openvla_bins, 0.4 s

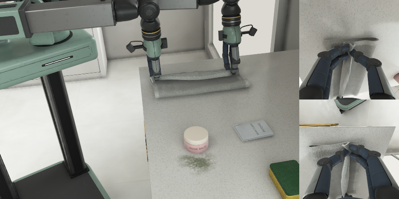R 21 -83 1230, 10 77 63, -13 -62 78, 0, tips 0 -9 145, 12 8 146, -12 8 146. L 276 -102 1219, 11 92 37, 10 36 -93, 0, tips 0 10 145, 12 -7 145, -12 -7 146. Camera 641, -9 -83 -55

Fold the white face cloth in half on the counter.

128 128 128 128 128 128 36 128 124 129 128 133 128 128 132 129 128 128 128 128 128 128 35 128 132 129 128 124 129 128 124 129
